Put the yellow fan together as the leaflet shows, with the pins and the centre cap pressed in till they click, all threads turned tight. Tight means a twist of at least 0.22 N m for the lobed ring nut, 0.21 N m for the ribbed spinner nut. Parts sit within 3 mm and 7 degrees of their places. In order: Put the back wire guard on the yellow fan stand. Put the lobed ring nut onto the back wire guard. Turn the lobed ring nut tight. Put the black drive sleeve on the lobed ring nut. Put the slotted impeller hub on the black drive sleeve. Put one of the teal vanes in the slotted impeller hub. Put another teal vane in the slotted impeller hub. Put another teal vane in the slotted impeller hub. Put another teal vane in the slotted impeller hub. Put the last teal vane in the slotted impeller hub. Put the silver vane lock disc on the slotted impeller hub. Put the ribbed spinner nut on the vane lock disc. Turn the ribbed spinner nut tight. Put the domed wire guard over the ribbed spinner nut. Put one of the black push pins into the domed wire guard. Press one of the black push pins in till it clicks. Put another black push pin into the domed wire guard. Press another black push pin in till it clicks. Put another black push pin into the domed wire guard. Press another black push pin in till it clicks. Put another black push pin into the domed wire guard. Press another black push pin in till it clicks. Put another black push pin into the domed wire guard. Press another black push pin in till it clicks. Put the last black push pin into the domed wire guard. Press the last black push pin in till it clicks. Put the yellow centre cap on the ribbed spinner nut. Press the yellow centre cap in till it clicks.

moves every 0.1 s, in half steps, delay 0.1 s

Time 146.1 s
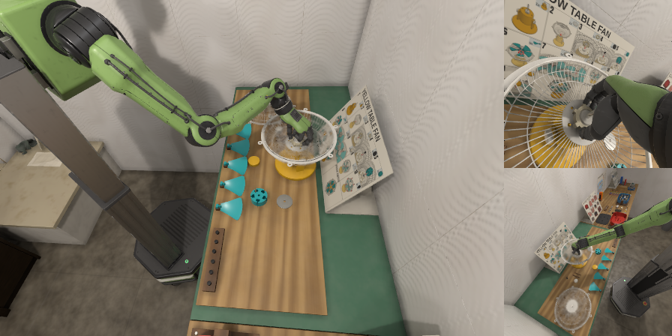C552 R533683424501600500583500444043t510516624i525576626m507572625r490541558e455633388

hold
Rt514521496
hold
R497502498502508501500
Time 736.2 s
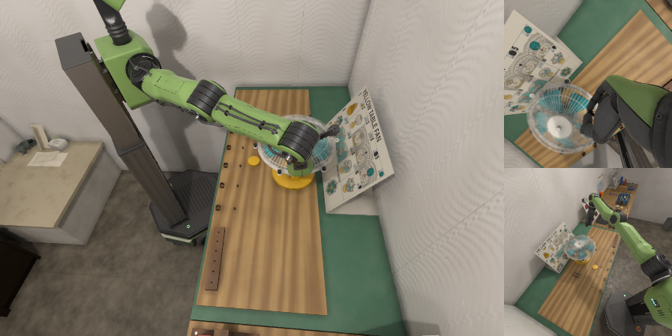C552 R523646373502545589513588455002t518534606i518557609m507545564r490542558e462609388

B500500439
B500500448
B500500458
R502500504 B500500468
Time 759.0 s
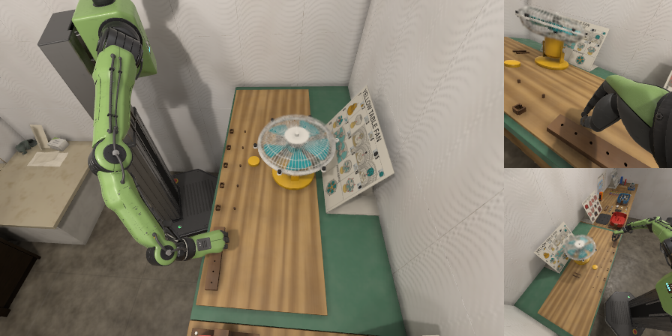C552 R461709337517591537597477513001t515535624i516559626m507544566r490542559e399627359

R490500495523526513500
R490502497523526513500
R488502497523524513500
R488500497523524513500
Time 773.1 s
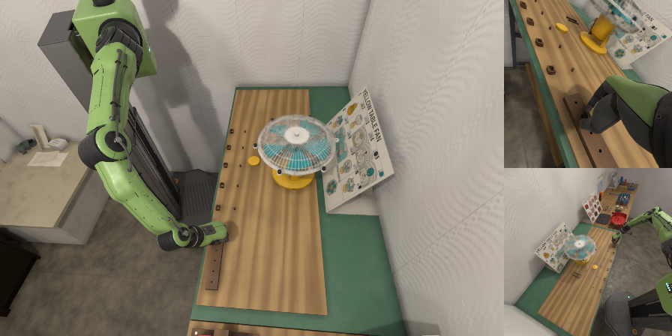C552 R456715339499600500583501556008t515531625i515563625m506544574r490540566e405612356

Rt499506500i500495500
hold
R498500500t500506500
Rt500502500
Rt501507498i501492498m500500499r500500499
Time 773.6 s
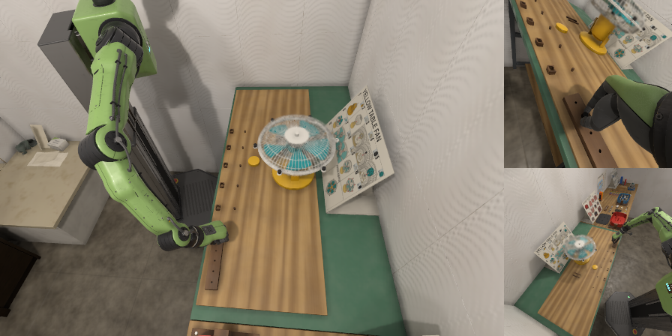C552 R456715339499600500583501556002t514535625i515560626m506543574r490540566e405613356

Rt502513495i503486495m500500497r500500497
Rt502517493i503482493
Rt502514495i503485494m500500497r500500497
Rt501508497i501491497m500500497r500500497
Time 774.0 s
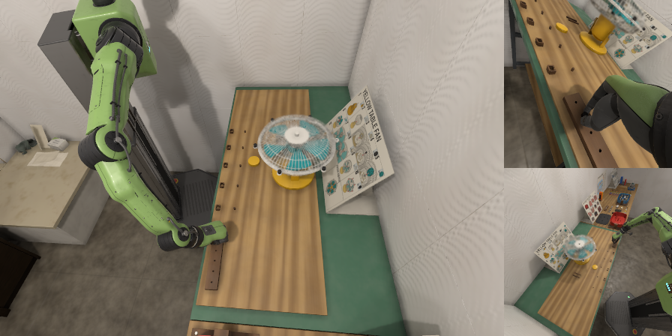C552 R456715339499600500583501556000t515536624i516558626m506543573r490540564e404613356

Rt501507498i501493498m500500497r500500497
Rm500500497r500500497
R500496502500496500500m500500497r500500497
R500492502500492500500m500500497r500501497
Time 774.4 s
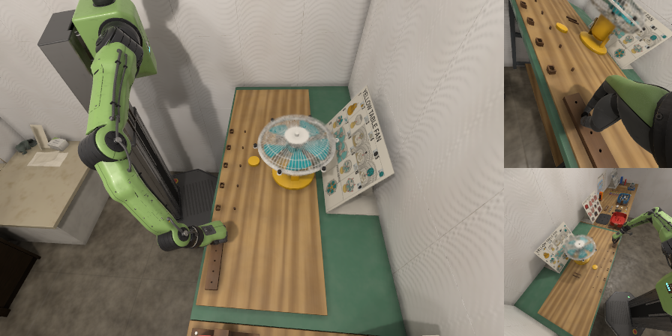C552 R456715339499600500583501556000t515536624i516558625m507544569r490540560e404613356

R500486500500486500500
R500480500500482500500m500500497
R500478502500478500500r500501499
R500478502500478500500
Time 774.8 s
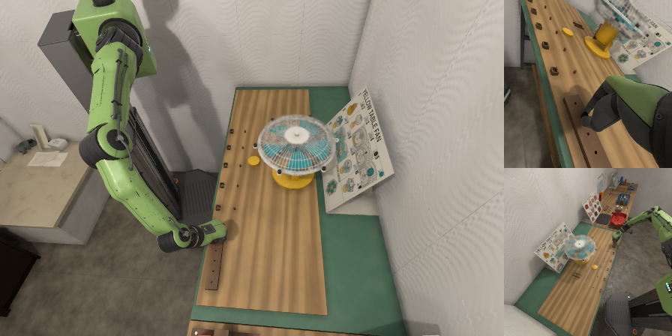C552 R456712339499600500577501563001t515536624i516558626m507544566r490541558e406611356

R500480500500480500500
R500484500500484500500
R500490502500490500500
hold
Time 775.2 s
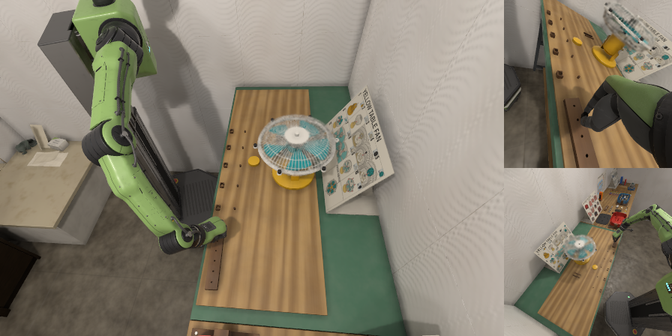C552 R456709339500600499568501573001t515536624i516558626m507544564r490542557e410608356

hold
hold
hold
R511492487496504500500
R524484470490508501500
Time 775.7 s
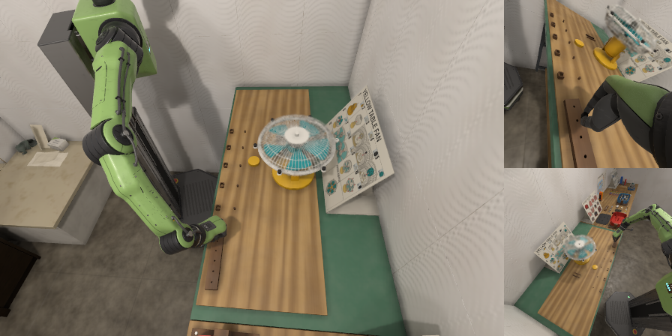C552 R456708339500600499566501575001t515536624i516558626m507544564r490542557e410608356

R535484456484514499500
R541488447480522497500
R541492445480526493500
R537496448479528489500
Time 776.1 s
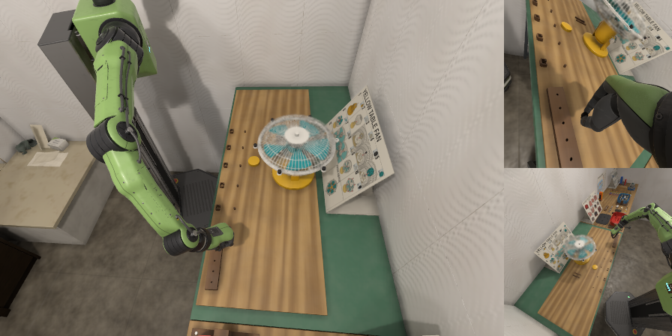C552 R463705330499599489574508567001t515536624i516558626m507544564r490542557e413607356

R531500450481530489500
R527502454481532487500t502508497i501492497m500501499r499501500
R525502456483530487500t502510497i501490497r499501499
R525502458483530487500t502512496i502489496
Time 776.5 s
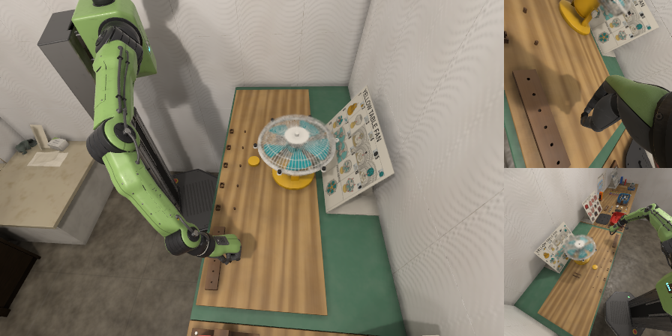C552 R471704317504596474589509545001t515535624i516558625m507544564r490542557e412608356

R522502461485530487500t502510497i502491497
R520500463487532487500t501508498i501492497
R518500465487532487500i501493498
R516500467487532487500t501507498
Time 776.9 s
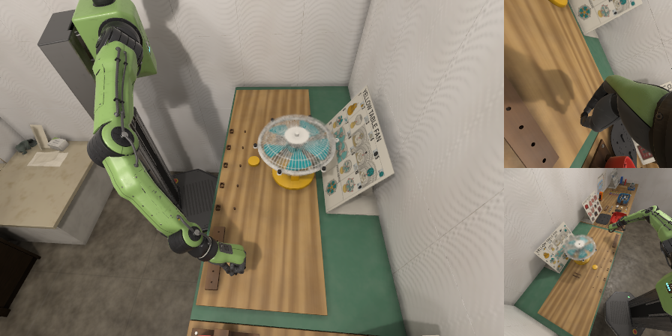C552 R475705309505593464596505526001t515536624i516558625m507545563r489543556e410611356

R514500469487532485500
R514498469489532485500
R512496471489532487500
R510494473491532487500
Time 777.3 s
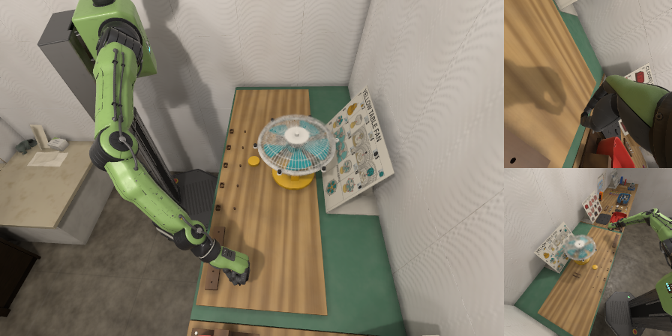C552 R478704301505589454600494500001t515535624i516558626m507545563r489543556e408615357

R508494475491532487500
R508492475491532487500
R509490477491532487500
R507490480493532486500
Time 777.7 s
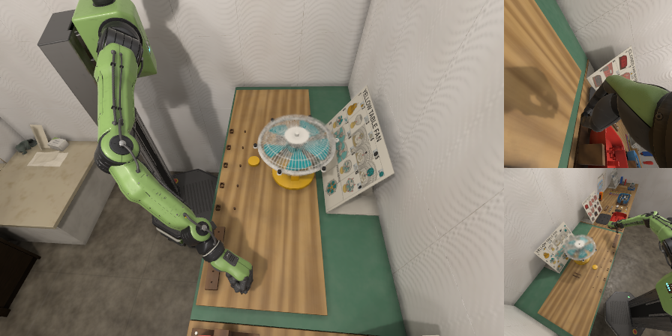C552 R480702296502586448596484477001t515535624i516558626m507545563r489543556e408619358

R507490480493534484500
R505488480495534486500
R505486482495532486500
R503486484495532486500
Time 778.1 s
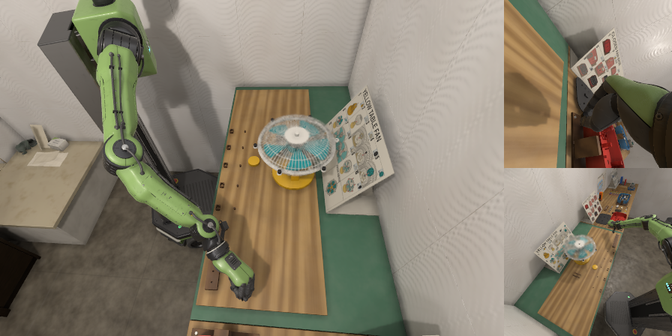C552 R481700291497583445585473455001t515535624i516558626m507545563r489543556e409624360

R503484486495534486500
R501482486497534486500
R499480488497534486500
R499478490497534488500
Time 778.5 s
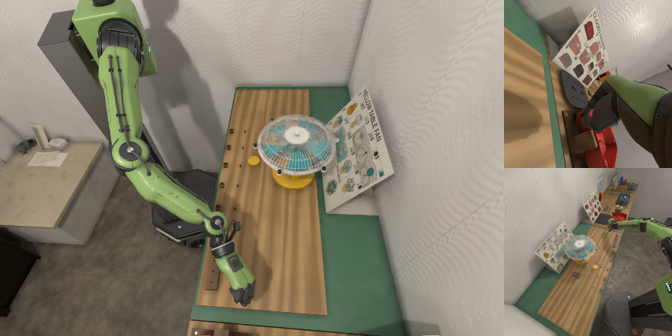C552 R481697288492583444568464436001t515535624i516558626m507545563r489543556e411629362

R497480490499534488500
R496480492499534488500
R494476494499534488500
R494476494499534488500
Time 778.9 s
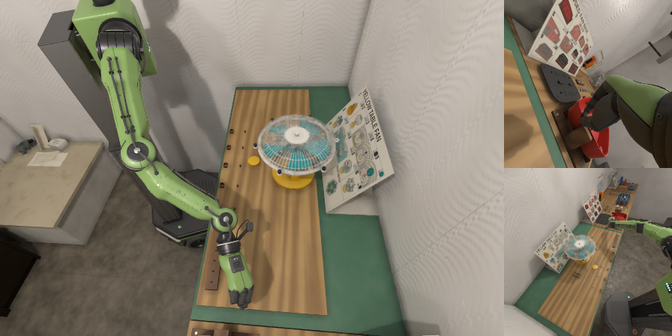C552 R480693286486583447546458422001t515535624i516558626m507545563r489543556e416632365

R494476496501534486500
R492476499501534486500
R492476499501534488500
R490474499503534488500
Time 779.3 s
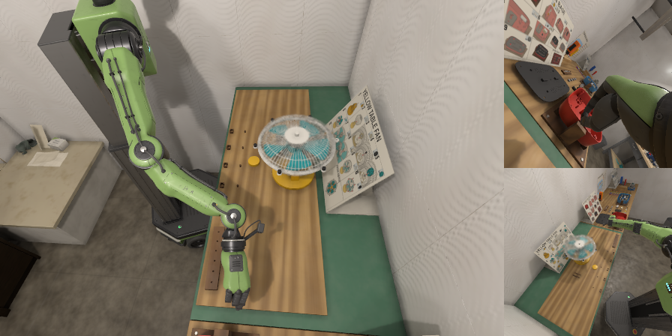C552 R479688285481586452521455413001t515535624i516558626m507545563r489543556e421632367

R490472501503534488500
R488472503503534488500
R488472503503534486500
R488470503505534486500
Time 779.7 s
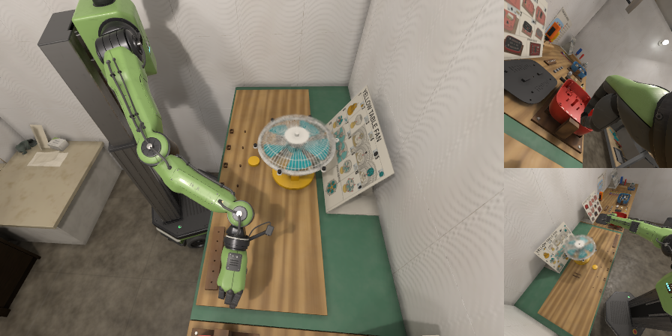C552 R476683286478589460494458410001t515535624i516558626m507545563r489543556e428631369

R486468505505532488500
R486468505505532488500
R484470507505532486500
R484470507507532486500
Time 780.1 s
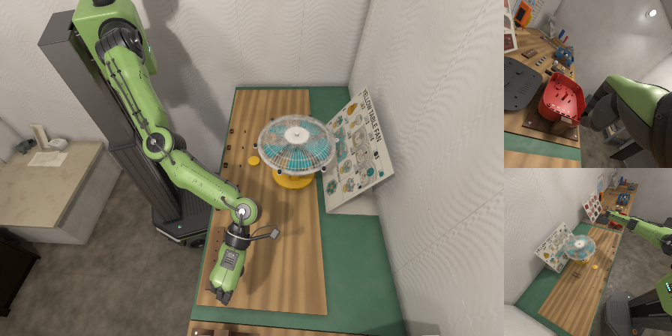C552 R474676287479593468468463413001t515535624i516558626m507545563r489543556e433627370

R484468507507532486500
R483466509507532486500
R483466509507532486500
R483466509509532485500
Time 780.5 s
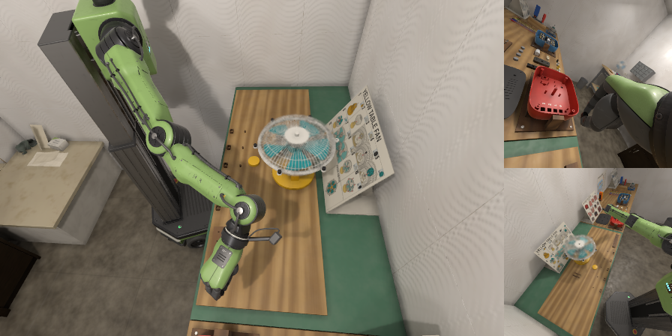C552 R470670289483596478444472422001t515535624i516558626m507545563r489543556e438622370

R481466511509532483500
R481466511509532483500
R483468511509530485500
R483472511509526485500
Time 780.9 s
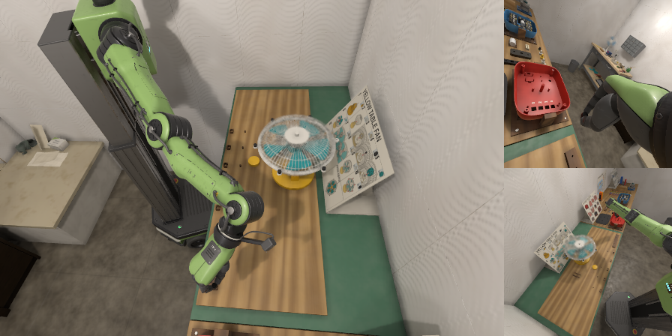C552 R467664291490599487427484434001t515535624i516558626m507545563r489543556e440615369

R486478507507520490500
R490484505504512494500
R496492504502506498500
hold
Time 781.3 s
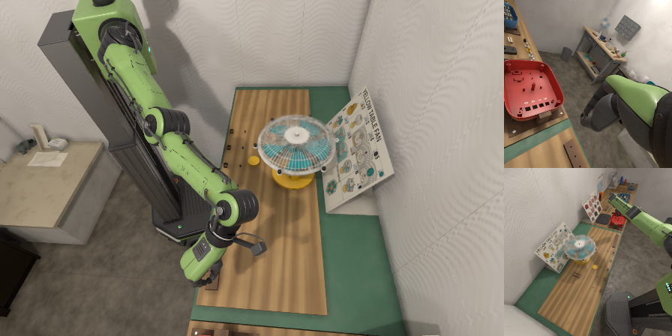C552 R465659292497600493416493446001t515535624i516558626m507545563r489543556e441609368

hold
R500500500
hold
B500500506
B500500516
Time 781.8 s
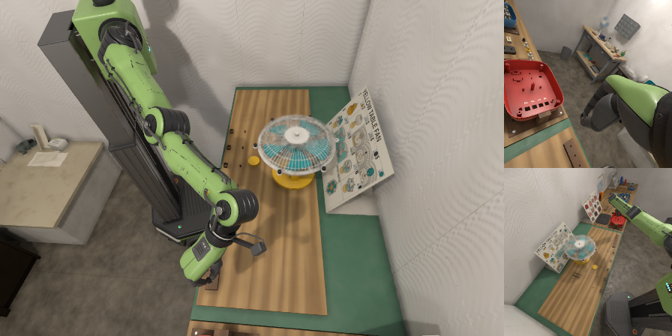C552 R465659293497600493416494446001t515535624i516558626m507545563r489543556e441609368

B500500529
R504500504 B500500541
B500500552
R504498504 B500500560
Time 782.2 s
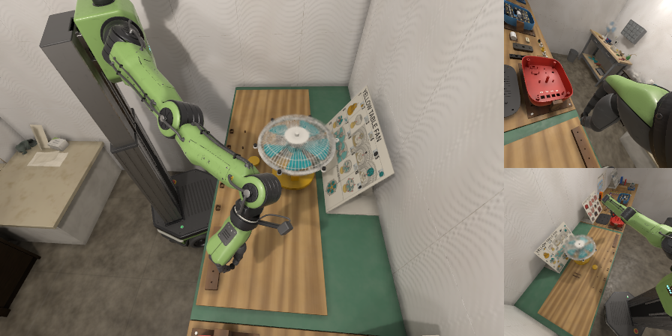C552 R482659303498600493422494438001t515535624i516558626m507545563r489543556e449609374

B500500567
B500500573
R502500502 B500500577
B500500579
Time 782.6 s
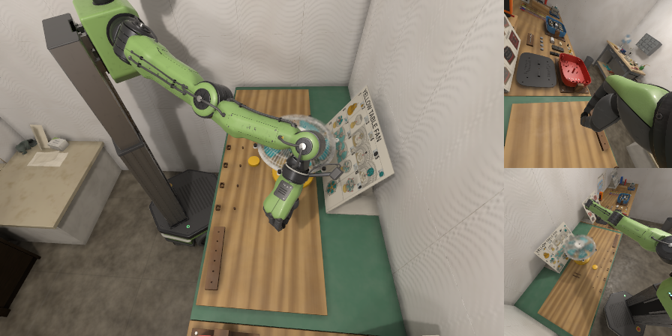C552 R515659330499600492436494423001t515535624i516558626m507545563r489543556e467609392

B500500579
R499498502500500500500 B500500577
B500500574
B500500570
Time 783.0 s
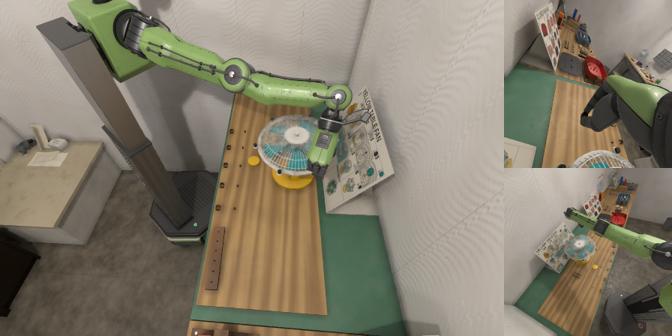C552 R544659369501600492456493411001t515535624i516558626m507545563r489543556e483609418

R498500499 B500500562
R499500497 B500500553
B500500544
R498498496 B500500533
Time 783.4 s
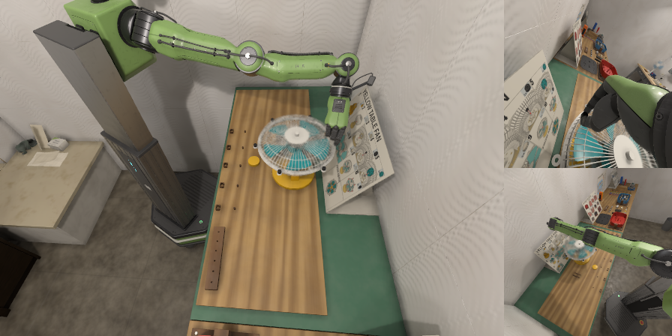C552 R559659399502600492471493405001t515535624i516558626m507545563r489543556e492609441

B500500521
R498500496
R500500494
hold
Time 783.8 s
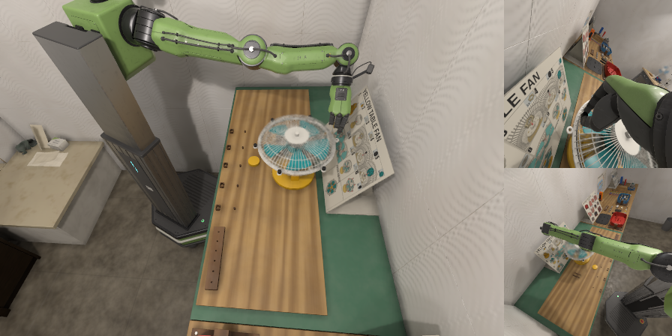C552 R563659412502600493477493403001t515535624i516558626m507545563r489543556e494609450

hold
hold
hold
R504500514500498500500
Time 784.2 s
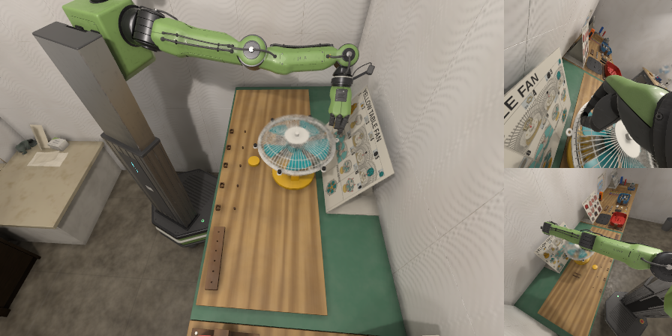C552 R563659411502600493477494403001t515535624i516558626m507545563r489543556e494609449

R506504524500496500500
R506518524500494500500
R504528517
R502528507500496500500
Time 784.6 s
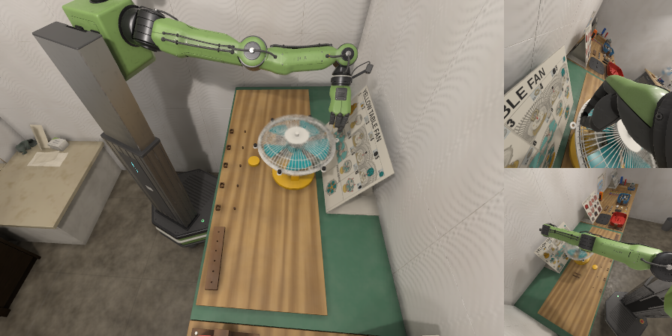C552 R565661415503600493480494402001t515535624i516558626m507545563r489543556e494611451

R500522500
R498512499
hold
hold
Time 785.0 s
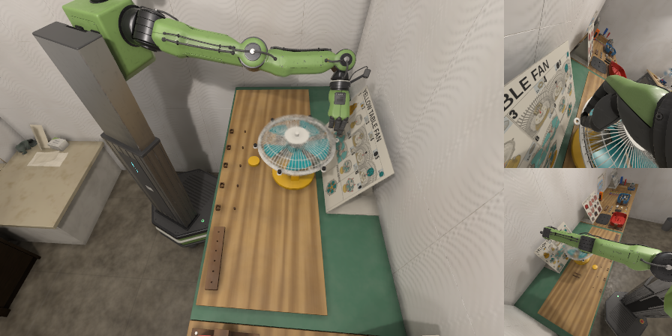C552 R565665415503600493481494402001t515535624i516558626m507545563r489543556e494612452

R500506500504498501500
R501512498510496501500
R501514498510494501500
R500514497506494502500
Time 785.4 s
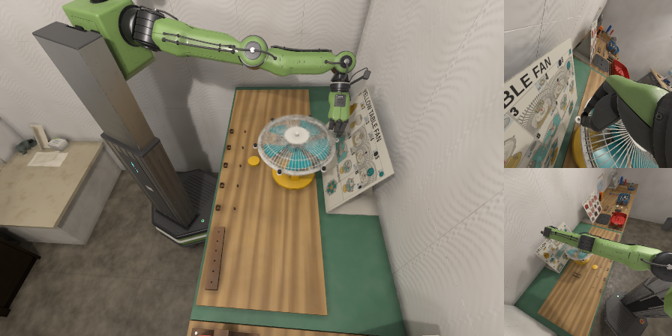C552 R565667415502600497483498401001t515535624i516558626m507545563r489543556e494611452

R498512499
R500510500500498500500
hold
hold
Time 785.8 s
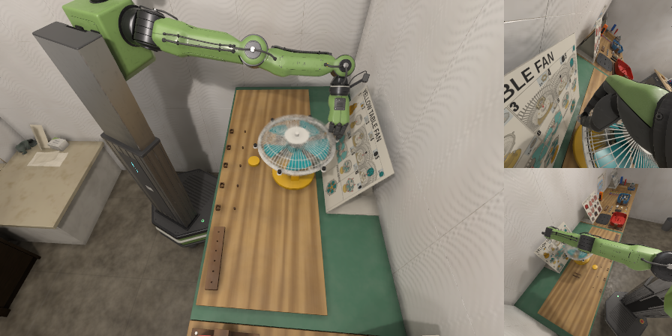C552 R565669415502600499486499401001t515535624i516558626m507545563r489543556e494610453

hold
R500502500
R500504500
R499506502499498502500
R500504500
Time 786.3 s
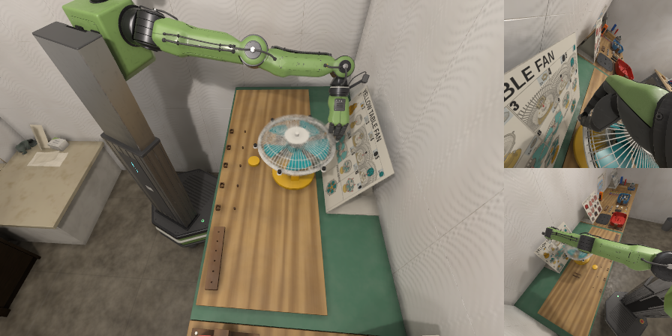C552 R565670415502600499486499401001t515535624i516558626m507545563r489543556e494611453

R500502500
hold
hold
Rt502511496i502487495m500500501r500500501
Rt503518494i503482492
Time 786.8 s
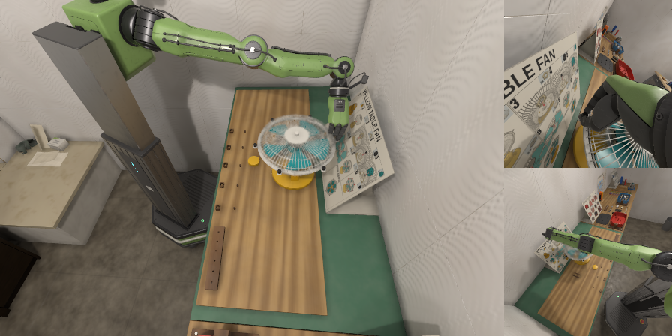C552 R565671415501600498487499401001t515535624i516558626m507545563r489543556e494611453

R500500500i503481492m499500500
Rm500500499
Rt502519493i503483493r500500499
hold
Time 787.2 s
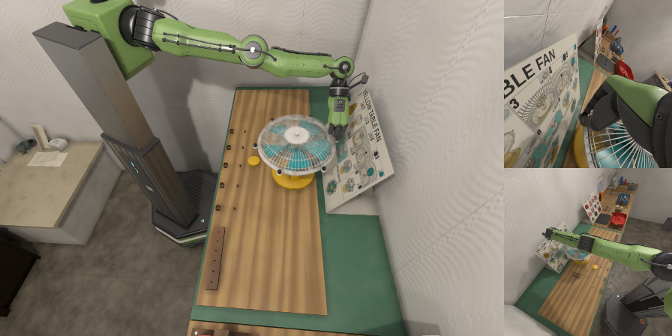C552 R565671415502600498487499401000t516535624i516557625m506545564r489543557e494611453

hold
hold
R499502502
R499504502
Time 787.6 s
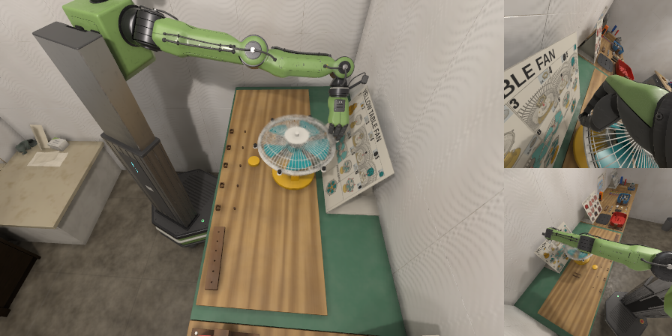C552 R565671415502600498487499401000t515536624i516557625m507545563r489543556e494611453

hold
R500502500t501515494i502487494
Rt502519492i503483492
R500500500t499499502i499503503m499499511r501498510
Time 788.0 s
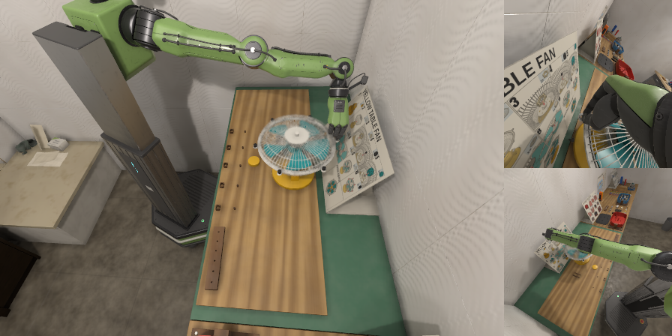C552 R565672415502600498487499401000t516542622i517551623m507545563r489543556e494611453

Rt500499502
Rt500501502i499500502
Rt501505499i501495498r500500503
R500498500t502513495i503486494m501500500r500500499
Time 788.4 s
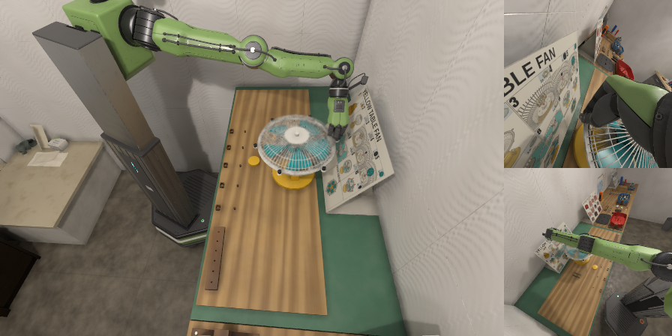C552 R565672415502600498487499401000t515541625i516554626m506544574r490541565e494611454

R500486500501502498500t501506497i501493497r500500499
R500472500504504498500t500495499i499504499r500499500
R498462499506506500500t500487500i498512500m500500501r500500501
R498458499507508498500t500487500i499513500r500500501
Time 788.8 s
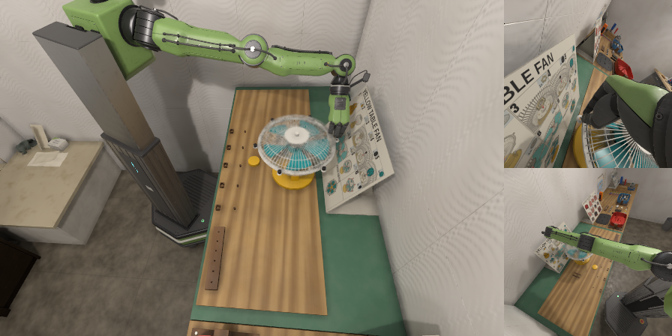C552 R565669415502600500485500401000t515541624i517553625m507544573r490540565e494610453

R498462499507506498500t500490501i499510501
R498470499506504500500
R497482500
hold
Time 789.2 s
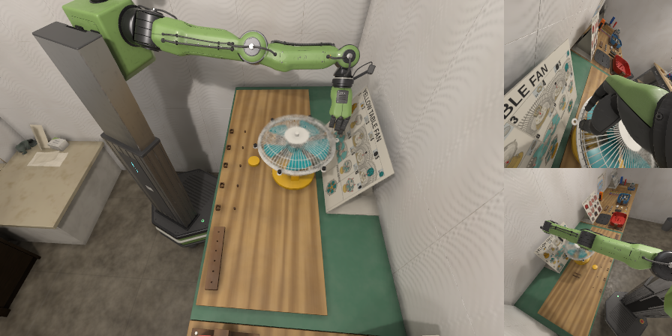C552 R565661415503600504481505402011t515528624i515565625m507544574r490540566e494606451

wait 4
R499500502
hold
hold
hold
B500500497
B500500490
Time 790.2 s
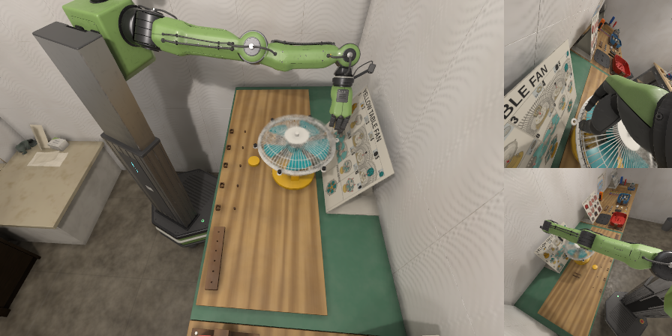C552 R565660415502600504481505402012t515528625i515565625m507544574r490540566e494606451

B500500478
R498500496 B500500465
R499500494501502498500 B500500453
B500500444
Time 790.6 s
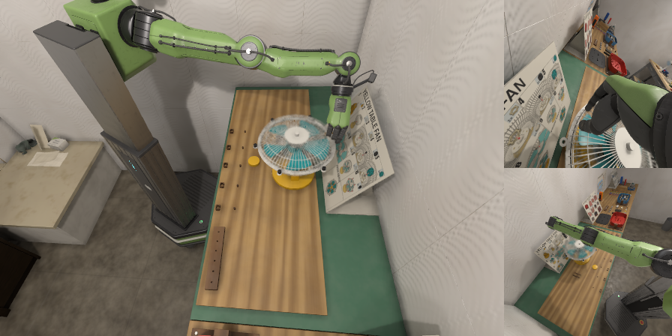C552 R561660404503600504475505403012t515528625i515565625m507544574r490540566e493606443

R498498496 B500500436
B500500430
B500500425
R498500499 B500500423
